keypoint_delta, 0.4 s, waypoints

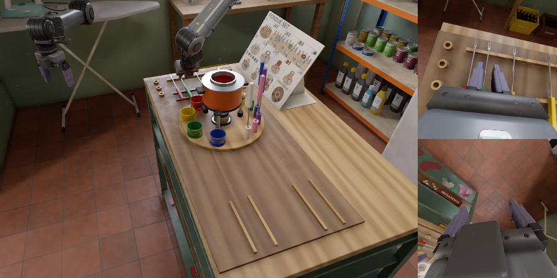R -594 612 1059, 0 100 0, -95 0 30, 94. L -112 663 1207, -23 73 64, 94 -1 34, 22. Base. Camera 735, 0 65 76, 100 0 0

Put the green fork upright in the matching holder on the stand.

R500500500 L499539500501500499501499500
